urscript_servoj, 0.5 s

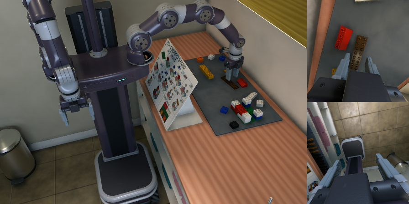R joints -11 3 25 125 0 27 11, 322 -134 224, 0 0 -100, 0 -100 0, 94. L joints 88 59 20 60 1 40 -74, 81 694 62, 1 1 -100, 25 -97 -1, 43. Torso joints 827. Base. Camera 1152 -14 975, -73 17 -66, 27 96 -6
servoj([-0.1972, 0.0538, 0.4352, 2.1827, 0.0022, 0.4709, 0.1952]) # right
rq_move(0) # right
servoj([1.5314, 1.0280, 0.3568, 1.0412, 0.0102, 0.7059, -1.2910]) # left
rq_move(138) # left
set_torso([0.827])
set_base([0.000, 0.000, 0.0000])

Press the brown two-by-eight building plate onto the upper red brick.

servoj([-0.1977, 0.0536, 0.4352, 2.1829, 0.0013, 0.4707, 0.1965]) # right
servoj([1.5520, 1.0502, 0.3558, 1.0270, 0.0130, 0.7010, -1.3737]) # left
set_base([0.000, 0.000, -0.0001])
